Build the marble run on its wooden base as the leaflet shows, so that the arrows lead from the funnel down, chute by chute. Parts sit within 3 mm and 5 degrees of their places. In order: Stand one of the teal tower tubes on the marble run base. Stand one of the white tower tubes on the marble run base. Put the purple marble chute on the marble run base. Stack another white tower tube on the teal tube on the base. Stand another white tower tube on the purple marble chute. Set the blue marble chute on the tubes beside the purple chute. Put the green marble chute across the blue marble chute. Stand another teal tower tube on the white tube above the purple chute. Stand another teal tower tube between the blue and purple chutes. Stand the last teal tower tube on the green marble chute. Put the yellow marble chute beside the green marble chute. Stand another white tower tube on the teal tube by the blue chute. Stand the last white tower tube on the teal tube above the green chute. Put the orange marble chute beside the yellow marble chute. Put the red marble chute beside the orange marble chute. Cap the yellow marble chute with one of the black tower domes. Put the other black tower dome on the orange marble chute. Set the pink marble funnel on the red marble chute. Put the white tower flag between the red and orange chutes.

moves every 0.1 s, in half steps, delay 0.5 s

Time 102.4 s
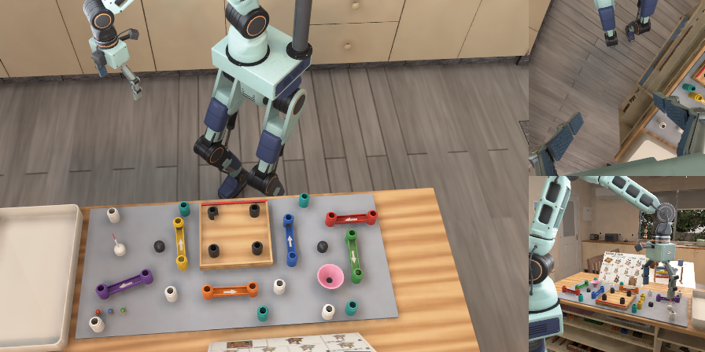C556 R395809543501600500578500438138e465702581

hold
B501500503
B505499512
B511499524
B517498536
B521498547
B525498556
B529498564
B531497570
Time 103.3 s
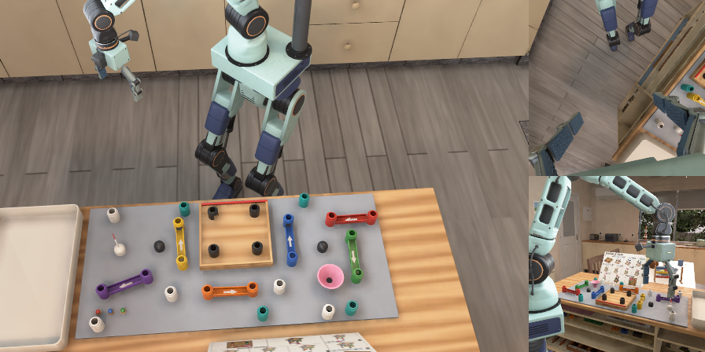C556 R396809540500600500580500440138e465702580

B533497575
B534497577
B535498578
B534498575
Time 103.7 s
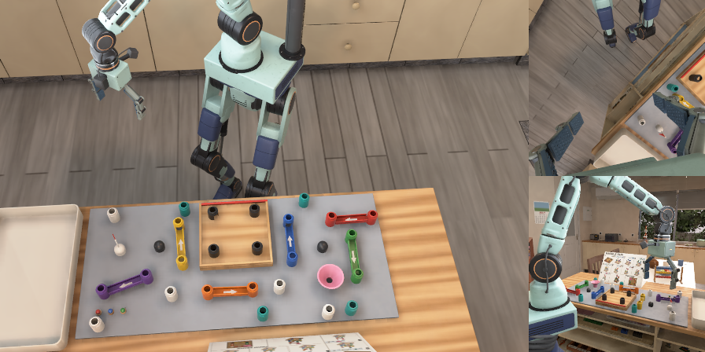C556 R400809519501600500588500452138e462702569

B533498572
B530497567
B526497560
B522498551
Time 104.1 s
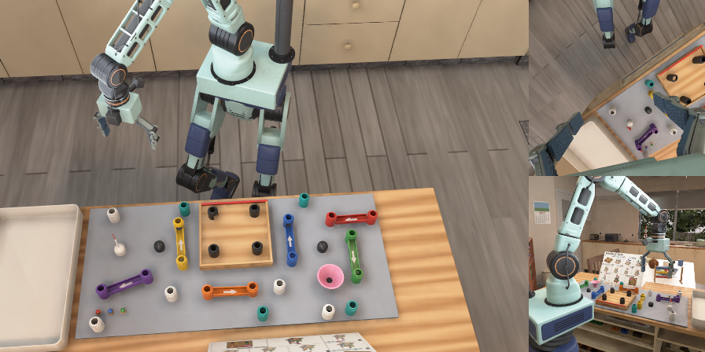C556 R412809488500600501596500473138e461702552

B518499541
B514499530
B508499518
B503499507
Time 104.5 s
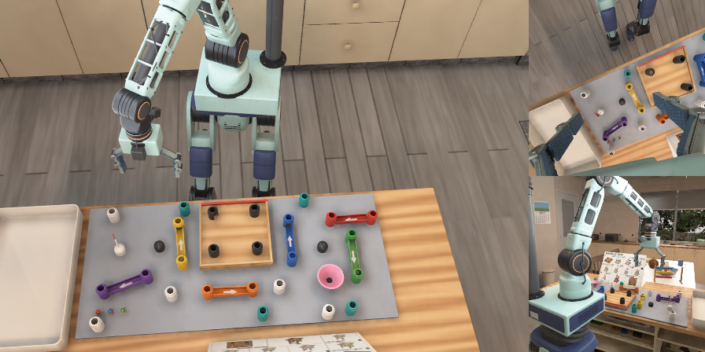C556 R430809462500600501600500495138e464702535

hold
hold
hold
R504502500500500500460
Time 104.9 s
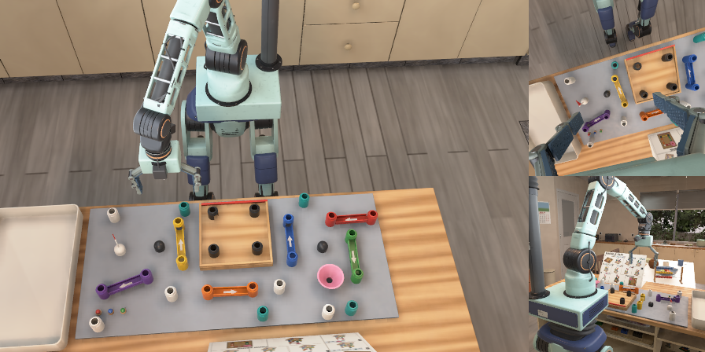C556 R442809450500600501600500506138e468702525

R525510509500500500460
R552522515500502500460
R574530522500502500460
R588536526500502500460
